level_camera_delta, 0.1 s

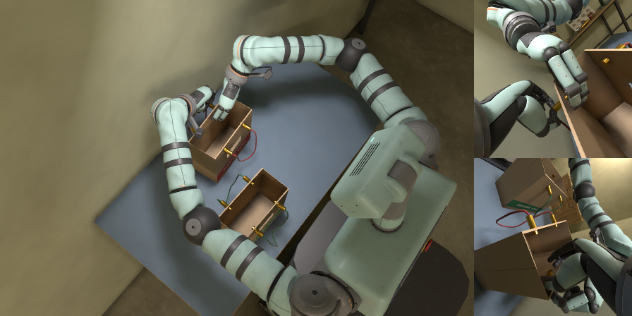R -41 1137 629, -32 94 9, -34 -2 -94, 31, tips 15 18 104, 18 61 106, 3 62 105. L -75 1149 655, 17 96 21, -51 27 -82, 0, tips 12 -35 89, 16 -44 92, 5 -38 53. Base. Camera 1310, 0 92 39, 100 0 0

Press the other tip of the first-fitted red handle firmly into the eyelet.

R495502507501501501508t479487497i500499500m499491498 L506500498501501501500t504491494i503514491m500500500
